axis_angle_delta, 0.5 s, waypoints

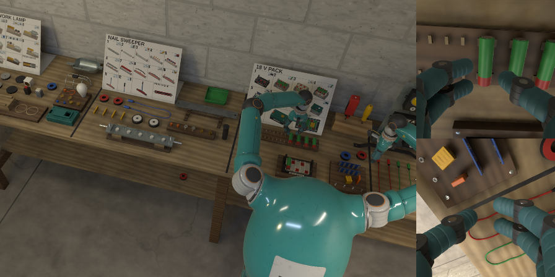R 424 -300 166, 0 0 -100, 91 -41 0, 15, tips 0 -17 145, 12 16 147, -12 16 147. L 573 58 67, -1 0 -100, 1 -100 0, 24, tips 0 21 145, 12 -20 147, -12 -20 147. Base. Camera -785 262 1485, 64 11 -76, 23 -97 6

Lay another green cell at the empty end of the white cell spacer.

right position: 0.0 0.0 0.0; gripper: 1.5; thumb: 0.0 0.0 0.0; index: 0.0 0.0 0.0; middle: 0.0 0.0 0.0
left position: -0.1 -0.1 -3.9; rotation: 0.19 -0.93 0.31 0.1; gripper: 2.4; thumb: 0.0 0.0 0.0; index: 0.0 0.1 0.0; middle: 0.0 0.1 0.0
base: 0.0 0.0 0.0
